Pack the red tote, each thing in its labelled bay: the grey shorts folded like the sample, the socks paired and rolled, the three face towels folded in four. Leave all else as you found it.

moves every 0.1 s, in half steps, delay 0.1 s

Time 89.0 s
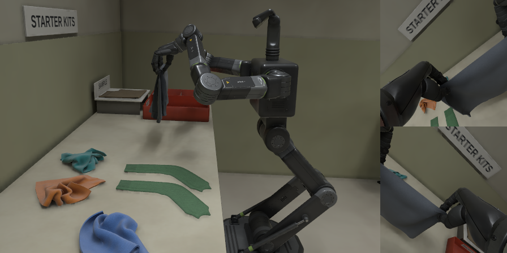C517 R465555691476597498404476489002t516532624i521549625m508549627r487547622l472549609e523556758 L465555639476597502597524490004t516468625i522449626m504448627r487453622l473451609e518561575

B498443498
B498440497
B497435497
B497432498
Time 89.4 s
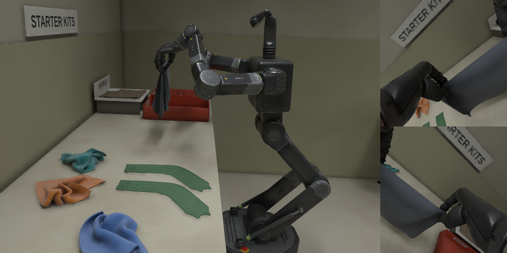C517 R466555715476597498404476490002t516532624i521549625m508549627r487547622l472549609e525556782 L466555662476597503596524490004t516468625i522449626m504448627r487453622l473451609e519561598

B497430498
B498430497
B498428497
B497427497
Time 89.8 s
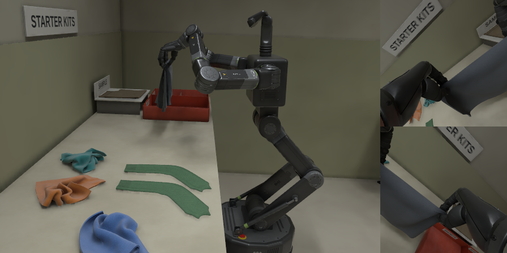C517 R468554748476597498403476491002t516532624i521549625m508549627r487547622l472549609e527556810 L468555696476597503596524489004t516468625i522449626m504448627r487453622l473451609e520561627

B497427498
B497428497
B498429497
B497431497
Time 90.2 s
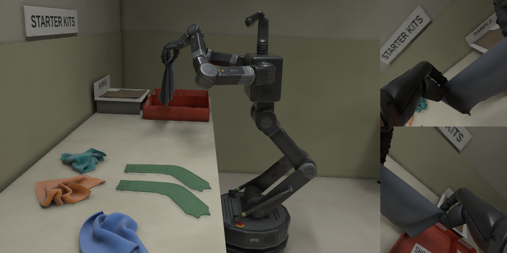C517 R470555779476597498403476491002t516532624i521549625m508549627r487547622l472549609e530556841 L470555727476597503596524488004t516468625i522449626m504448627r487453622l473451609e521561657

B497432498
B497435498
B498439498
B498442498
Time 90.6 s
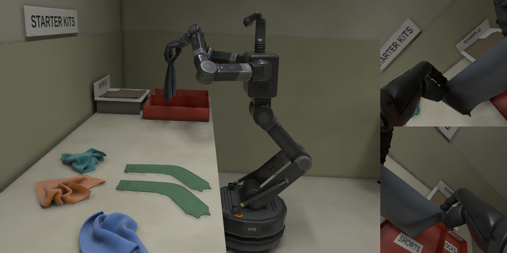C517 R472555808476597498403476492002t516532624i521549625m508549627r487547622l472549609e532556869 L471555755476597503596524488004t516468625i522449626m504448627r487453622l473451609e522561686

B498445498
B498451498
B498455498
B499461498
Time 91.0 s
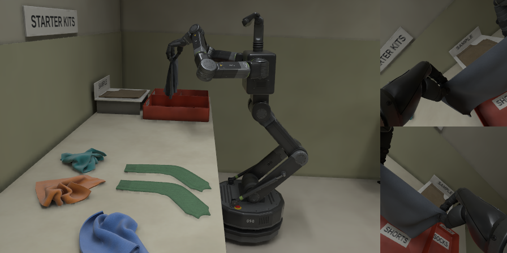C517 R474555830476597498403476493002t516532624i521549625m508549627r487547622l472549609e534556892 L473555778476597503596524487004t516468625i522449626m504448627r487453622l473451609e523561709

B499466499
B499472499
B499478499
B500484499
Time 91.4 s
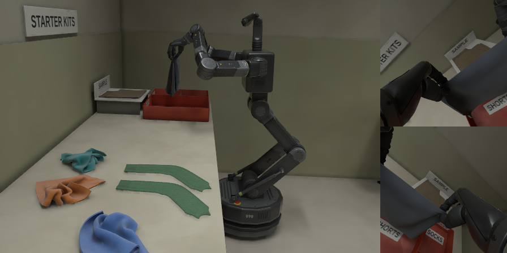C517 R475555844476597498403476493002t516532624i521549625m508549627r487547622l472549609e536556907 L474555791476597503596524487004t516468625i522449626m504448627r487453622l473451609e524561723

B500490500
hold
hold
hold
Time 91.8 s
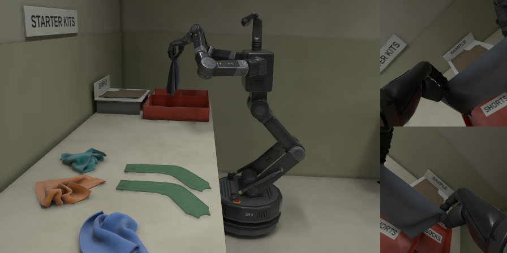C517 R476555847476597498403476493002t516532624i521549625m508549627r487547622l472549609e536556911 L474555795476597503596524487004t516468625i522449626m504448627r487453622l473451609e524561728

hold
hold
hold
hold
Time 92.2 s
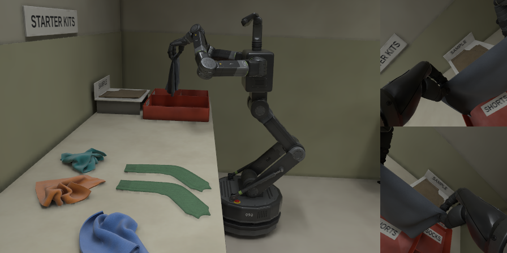C517 R476555847476597499403476493002t516532624i521549625m508549627r487547622l472549609e536556911 L474555794476597503596524487004t516468625i522449626m504448627r487453622l473451609e524561728

hold
hold
hold
hold
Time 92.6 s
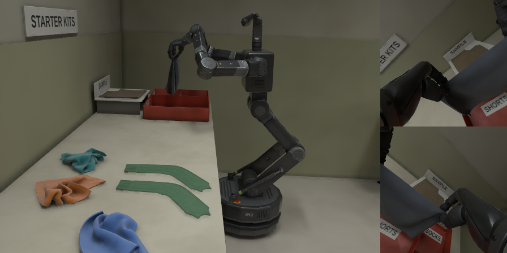C517 R476555847476597499403476493002t516532624i521549625m508549627r487547622l472549609e536556911 L474555794476597503596524487004t516468625i522449626m504448627r487453622l473451609e524561728

R494498500 L494498500
R484498499 L484498499
R469500498 L469500498
R458500499501500498500m497488493 L459502497501500498500
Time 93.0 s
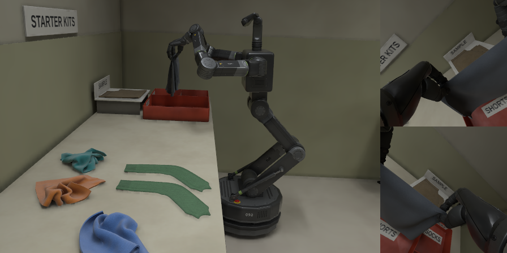C517 R473555847476597499403476493002t516532624i521549625m508549627r487547622l472549609e536556911 L472555794476597503596524487004t516468625i522449626m504448627r487453622l473451609e524561728

R448504500 L448504500
R439508499499500497500t503536484 L439508499499500497500
R433516499 L433514499
R433520499499500497500 L431520499
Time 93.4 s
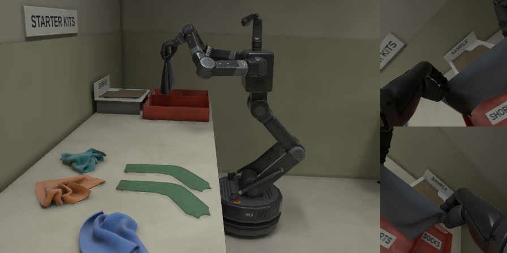C517 R463556847478597498403478493002t515532624i521549625m502548626r487547622l472549609e534556907 L461556794478597503597522486004t516468625i522449626m504448627r487453622l473451609e523561731

R435526500 L435528500501500498500
R439532499501500498500 L439534499
R448544500501500498500 L448542500499500497500
R455552502501500498500 L456550500499500497500
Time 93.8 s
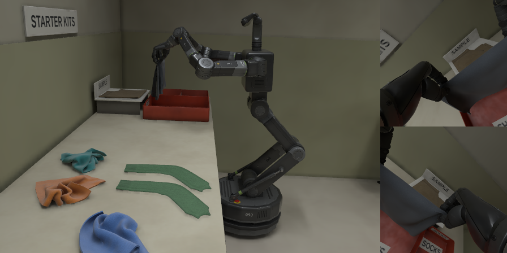C517 R450562846480598498402480493002t515532624i521549625m502548626r487547622l472549609e531557901 L448562794480598503597521486004t516468625i522449626m504448627r487453622l473451609e522562735

R464558501501500498500e495522488 L466558502
R472564501501500498500e498526493 L472564501501500498500
R483564501499500497500e501530498 L481566500501500498500
R492566499e502534501 L490566499
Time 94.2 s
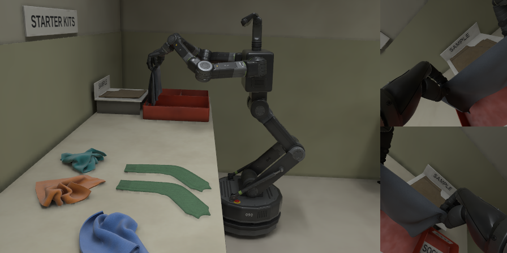C517 R443574847482598499402482493002t515532624i521549625m502548626r487547622l472549609e530561898 L441574794482598502597518486004t516468625i522449626m504449627r487453622l473451609e522566737

R498558499 L500558500
R504550499 L506550500500500500500
R508536501 L508536501
R508524501 L508526501
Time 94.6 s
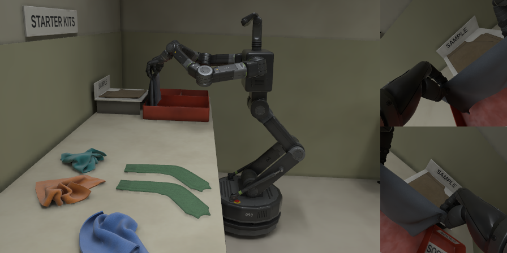C517 R442586846483598498402482493002t515532624i521549625m502548626r487547622l472549609e531568899 L441586794482598502597518486004t516468625i522449626m504449627r487453622l473451609e523573736

R506514500 L506512500
hold
hold
hold
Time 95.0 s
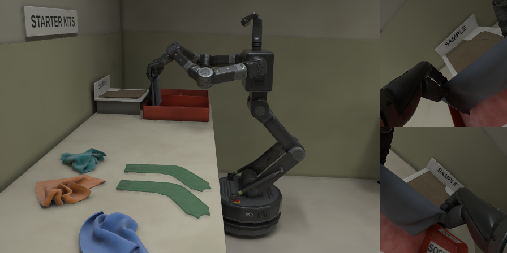C517 R443588847482598498402482493002t515532624i521549625m502548626r487547622l472549609e531570900 L441588794482598502597518486004t516468625i522449626m504449627r487453622l473451609e523575736

hold
hold
R504494501
hold
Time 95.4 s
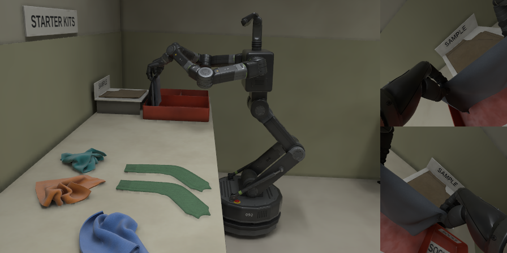C517 R443589847482598498402482493002t515532624i521549625m502548626r487547622l472549609e531570900 L441588794483598502597518486004t516468625i522449626m504449627r487453622l473451609e523575736

hold
hold
hold
R503498499
R506502500 L506502500
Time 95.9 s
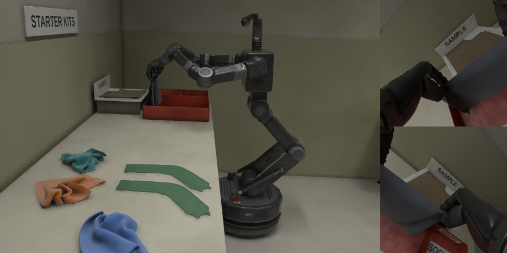C517 R443588847482598498402482493002t515532624i521549625m502548626r487547622l472549609e531570900 L441588794483598502597518486004t516468625i522449626m504449627r487453622l473451609e523575736

R513508500 L513508500e503504490
R523516501 L521518499499500502500e508514482
R530524499501500503500 L528522499e511520478
R536530499501500504500 L536528499501500504500e514526475
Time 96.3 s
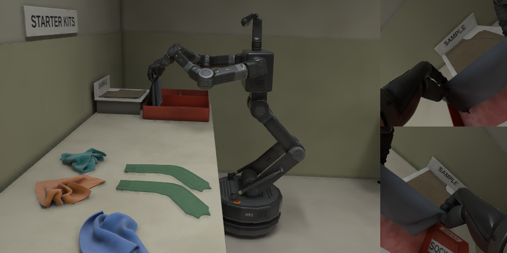C517 R445591847482598498402482493002t515532624i521549625m502548626r487547622l472549609e532571902 L444591794482598502597518486004t516468625i522449626m504449627r487453622l473451609e524576734

R540534498 L540532498
R544536500499500504500 L545536498501500504500
R545534498499500504500 L545534498
R544534500 L547534498501500503500
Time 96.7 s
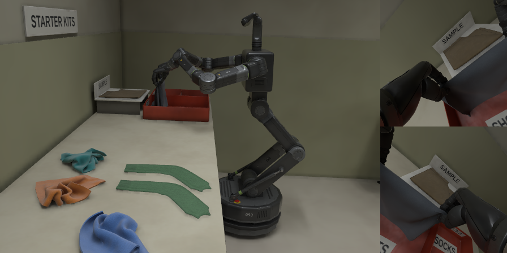C517 R453597847479598498402479493002t515532624i521549625m502548626r487547622l472549609e535577907 L451597794479598503597521487004t516468625i522449626m504449627r487453622l473451609e527581729

R547532498501500503500 L547532498501500503500
R547532498501500503500 L547534498501500504500
R547532498501500504500 L547532498
R547532498e522518524 L547530498
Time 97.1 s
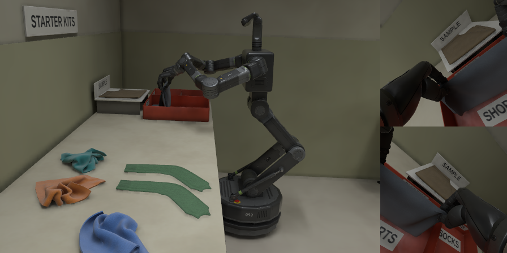C517 R461604846477597498403477493002t515532624i521549625m502548626r487547622l472549609e540582912 L459604794477597503596524487004t516468625i522449626m504448627r487453622l473451609e531587724

R549530499499500504500 L547528497499500502500
R544524500 L545526498501500503500
R539520498499500502500 L539522498501500504500
R528514499 L530516499
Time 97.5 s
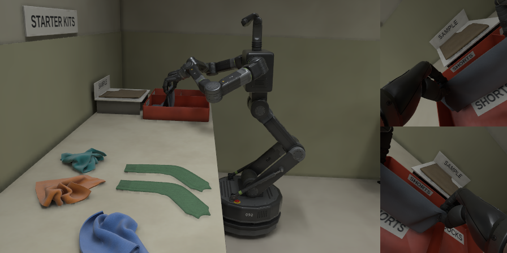C517 R469610846475597498404475493002t515532624i521549625m502548626r487547622l472549609e544586916 L468610794475597504596525487004t516468625i522449626m504448627r487453622l473451609e535592720

R521512499 L521512499
R513506500 L513504500
hold
hold
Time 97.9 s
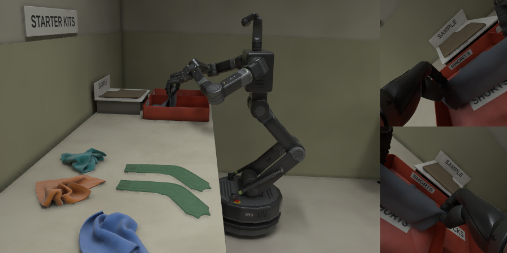C517 R473612846474597498404474493002t515532624i521549625m502548626r487547622l472549609e546588917 L471612794474597503596526487004t516468625i522449626m504448627r487453622l473451609e537594719

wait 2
R506500500499500502500 L506500500
R513504500 L513504498
R523510499 L521510499499500502500
R528514499501500503500 L528514499501500504500e513506485
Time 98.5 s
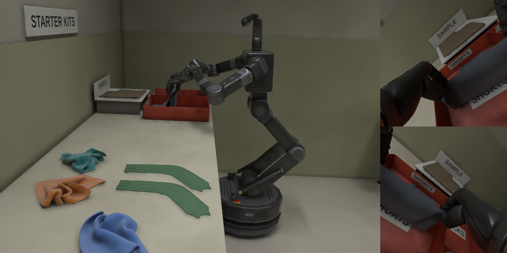C517 R474613846474597498404474493002t515532624i521549625m502548626r487547622l472549609e547588918 L472613794474597503596526487004t516468625i522449626m504448627r487453622l473451609e537595718

R534520498501500504500 L534520498
R540522498 L539522498501500504500
R544528500499500504500 L543528497501500504500
R544528500499500504500 L545528498
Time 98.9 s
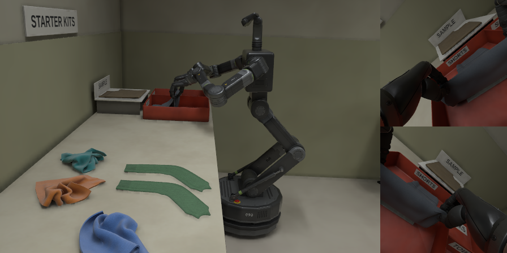C517 R480617846472596498404472493002t515532624i521549625m502548626r487547622l472549609e550591920 L478617793472596504595529487004t516468625i522448626m504448627r487453622l473451609e540597716

R545532498500500506500 L547532498501500504500
R545530498e523516512 L546530500501500504500
R545532498501500504500e523516512 L545532498501500504500
R544530500499500504500e525516512 L545532498501502504500
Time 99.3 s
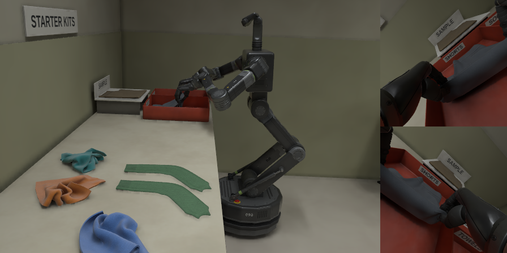C517 R488623846469595498405469493002t515532624i521549625m502548626r487547622l472549609e555595922 L487623793469595504594531487004t516468625i522448626m504448627r487453622l473451609e545601713

R544536500499500504500e528522511 L545534498501502504500
R542534499500500506500 L542534499501500504500
R543534497500500506500 L542536499501500504500
R542534499 L540536498500500506500
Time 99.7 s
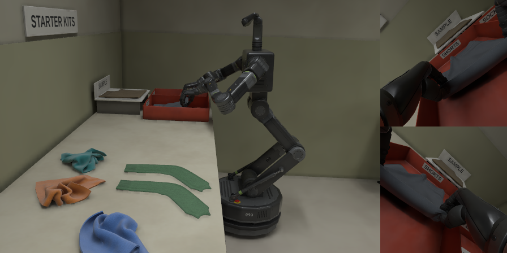C517 R496630846465594497406465493002t515532624i521549625m502548626r487547622l472549609e560599924 L494630793466594504593534487004t516468625i522448626m504448627r487453622l473451609e551606711

R542534499499500504500 L542534499
R540534498501500504500 L540532498501500504500
R534528498 L534528498e519512494
R528524499 L528522499e515508494
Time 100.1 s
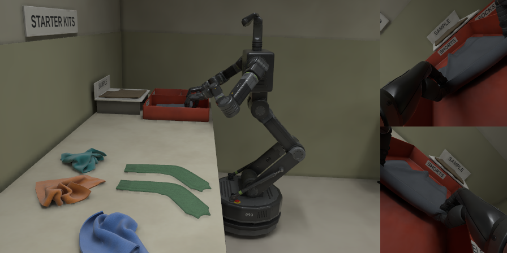C517 R504636845463593497407463494002t515532624i521549625m502548626r487547622l472549609e565603925 L502637793463593505592537487004t516467625i522448626m504448627r487453622l473451609e556610710

R521516500 L520516498e509506497
R517512499 L515512499e511506497
Le506504500
L504502499
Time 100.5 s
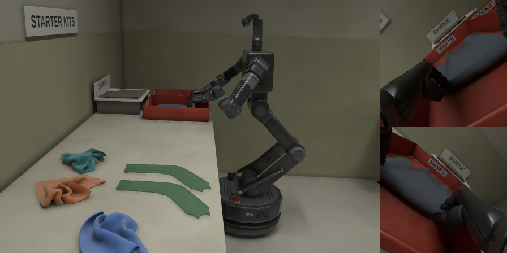C517 R507640845462593497408462493002t515532624i521549625m502548626r487547622l472549609e568605925 L505640793463593505592537487004t516467625i522448626m504448627r487453622l473451609e559611709

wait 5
R500500500 L500500500
hold
hold
R500500500
L500498500
hold
Rt503532486i498484492m503493495r500503500l500502501 Lt503468486i497519491m500510494r500498500l499498500
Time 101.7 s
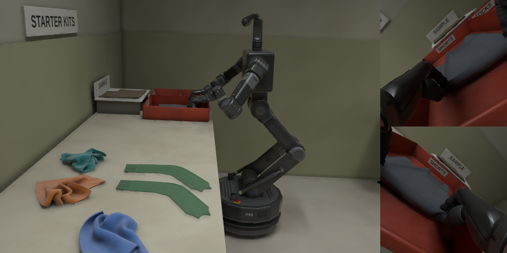C517 R507640845463593497408462493002t515532624i521549625m502548626r487547622l472549609e568605925 L506640793463593505592537487004t516467625i522448626m504448627r487453622l473451609e559612709

R503498499t501515495i499500499m501505499r500511501l498511502 L503500499t501485494i499501499m499496498r499489501l497489501
R506498500t500494500i500517501m501521500r499525502l499523501 L506500500t500506499i499484500m500479501r499480501l498479501
R509498499t499485501i500519500m500524500r499524500l501523500 L509500499t499515500i499479499m501479499r500479500l500478500
R511498499t499481501i500522499m501520499r501516499l501514499 L511498499t499519501i499480498m501483498r501487499l501485499
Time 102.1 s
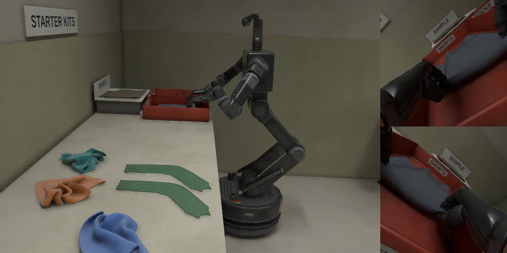C517 R508640845463593497408463493013t515532624i521559626m503562626r486565623l470566611e568606925 L506640793463593505592537487016t516468623i521439626m503435627r487438623l470435610e559612709

R511498499t500488500i500513499r501507498l502508499 L511498499t499512501i500489499m500493498r501492499l501491499
R511498499t500497500m500503500l501504499 L511498499t500504501i500497500r500494499l501495499
R510498501i500501500r500501500 L510496501t500499500
R508496501t500501500i500499500m500499500 L508496501m500501500
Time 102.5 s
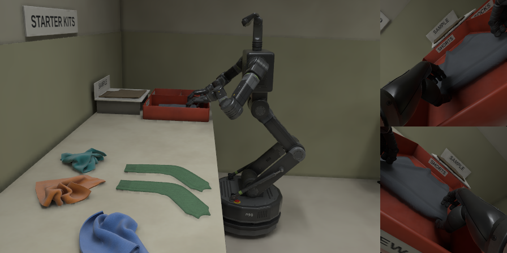C517 R510640845463593497407463493044t515517625i521576625m504576625r487576621l473577609e569606926 L508640793463593505592537487044t515483625i521424625m504424625r487426622l472423609e560612709

R508492501 L508494501
R507488498 L507490498
R506484500501500498500e491490501 L506482500501500498500
R503476499500500494500 L504474499499500496500
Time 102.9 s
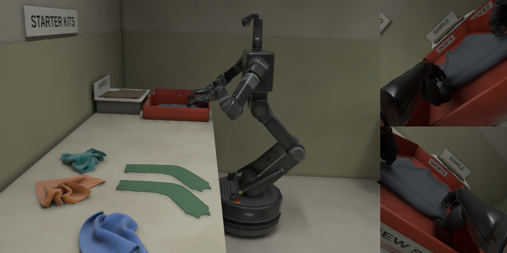C517 R511639845463593497407463493042t515518624i521575625m504575625r487576622l473578609e570606926 L509639793463593505592537487042t515481624i521425626m504425625r487424621l472422609e561612709

R500466500501500492500 L502466501499500491500
R496456499499500489500 L497456501497500489500e468480508
R492444499501500485500 L491444501498500487500
R485432499501500484500 L483434501497500484500
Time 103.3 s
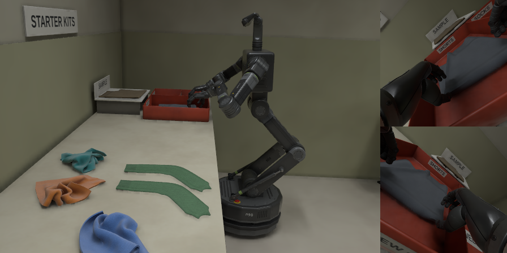C517 R511632845468595497406468494042t515518624i521575625m504575625r487576622l473578609e566603926 L510632793468595504594532487042t515481624i521425626m504425625r487424621l472422609e557611709

R479424501502500482500 L477426501498500480500
R470418501502500480500e444450486 L470416503496500480500
R460412502500500479500e440442483 L462410500496500480500
R454408500501500477500 L453406502496500480500
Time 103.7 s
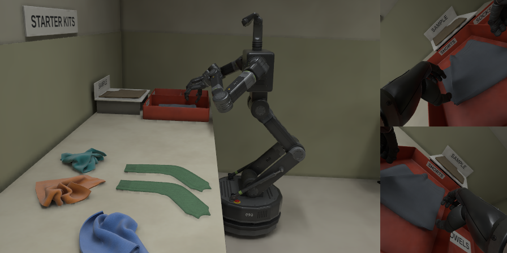C517 R507618845480598499402480493042t515518624i521575625m504575625r487576622l473578609e558596924 L505618793480598502597520486042t515481624i521425626m504425625r487424621l472422609e548604713

R449406500501500477500 L449406502499500479500
R449408500502500480500 L449410502498500480500e442428529
R454418500501500484500 L455420502497500482500e451412516
R465434499501500485500 L464434501498500487500e463414505
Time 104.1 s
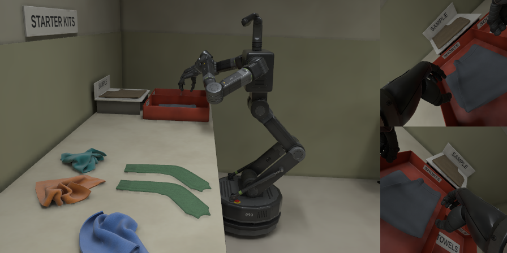C517 R499603846492600499401492493042t515518624i521575625m504575625r487576622l473578609e547585919 L497604793492600501599508486042t515481624i521425626m504425625r487424621l472422609e536594720

R477452501 L477452501499500489500e477436501
R489472501500500494500 L488472498e487464500
hold
L500494500
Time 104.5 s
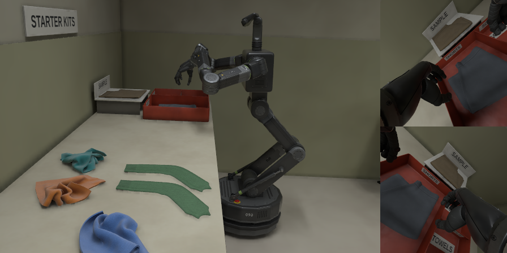C517 R494593846500600499400500493042t515518624i521575625m504575625r487576622l473578609e542579916 L492594793500600500599500486042t515481624i521425626m504425625r487424621l472422609e531581720

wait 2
B500501500
B500504500
B500508500
B500512500
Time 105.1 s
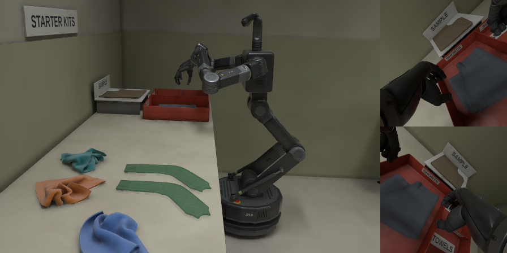C517 R494593845500600499400500493042t515518624i521575625m504575625r487576622l473578609e541579915 L492593793500600500599500486042t515481624i521425626m504425625r487424621l472422609e530580720

B500517501
B500521501
B501526501
B501530500
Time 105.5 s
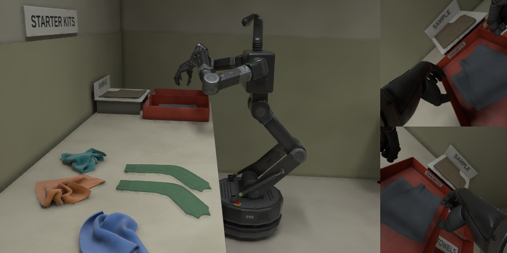C517 R493593837500600499400500493042t515518624i521575625m504575625r487576622l473578609e541579908 L491593785500600500599500486042t515481624i521425626m504425625r487424621l472422609e530580713

B500534501
B500537501
B500541501
B501545501
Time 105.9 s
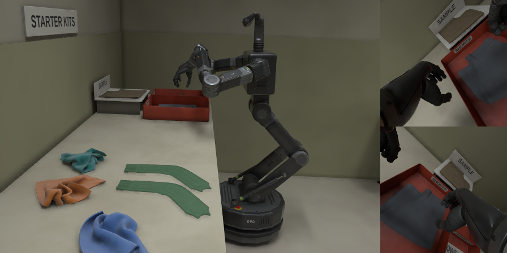C517 R492593823500600499400500493042t515518624i521575625m504575625r487576622l473578609e540579895 L491593771500600500599500486042t515481624i521425626m504425625r487424621l472422609e530580700

R501498498 B501549501
B501552501
B500555501
B500558502
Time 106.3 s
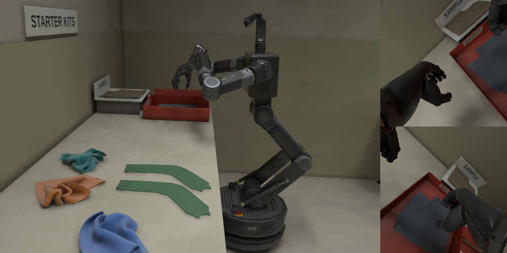C517 R491593802500600499400500493042t515518624i521575625m504575625r487576622l473578609e538579875 L489593750500600500599500487042t515481624i521425626m504425625r487424621l472422609e529580680

B500562502
L503498497 B501564502
B501566501
B501567501
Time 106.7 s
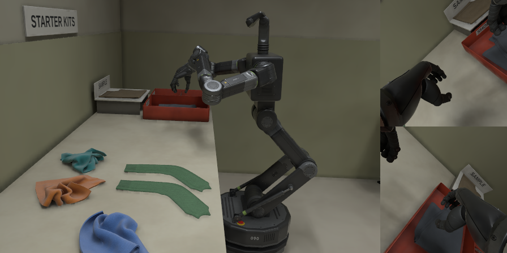C517 R490593776500600499400500492042t515518624i521575625m504575625r487576622l473578609e537579850 L489593724500600500599500487042t515481624i521425626m504425625r487424621l472422609e528580655

B501571502
B501572502
B500573502
B500575502
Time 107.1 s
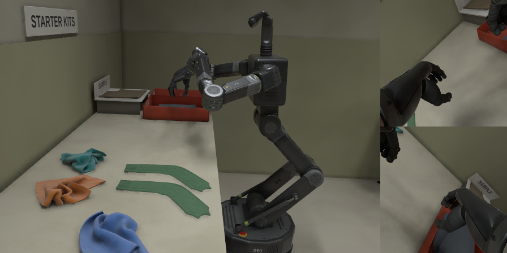C517 R488593747500600499400500492042t515518624i521575625m504575625r487576622l473578609e535579821 L487593695500600500599500488042t515481624i521425626m504425625r487424621l472422609e527580626

B501576502
B501576502
B501577502
B501577502
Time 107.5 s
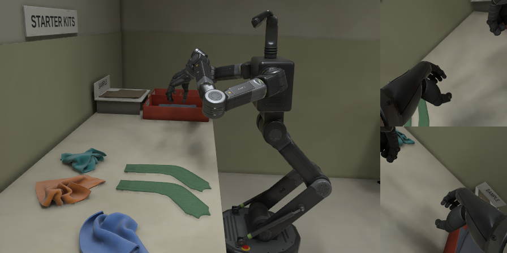C517 R487593719500600499400500491042t515518624i521575625m504575625r487576622l473578609e533579790 L487593667500600500599500488042t515481624i521425626m504425625r487424621l472422609e527580595

B501577502
B500577502
B500576502
B501576501
